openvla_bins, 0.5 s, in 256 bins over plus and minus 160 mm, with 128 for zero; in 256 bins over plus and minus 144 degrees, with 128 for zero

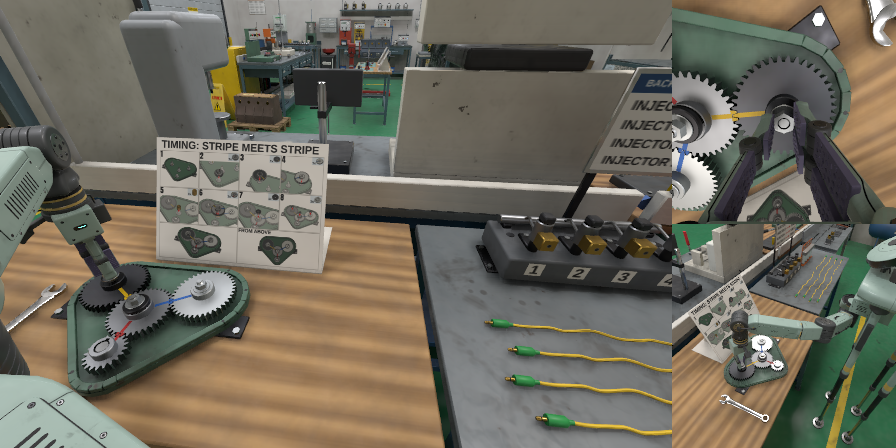R -467 89 575, 0 82 57, -74 -38 55, 18. Base. Camera 484, 0 -82 -57

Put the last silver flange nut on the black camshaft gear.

128 128 128 128 150 143 29 128 128 128
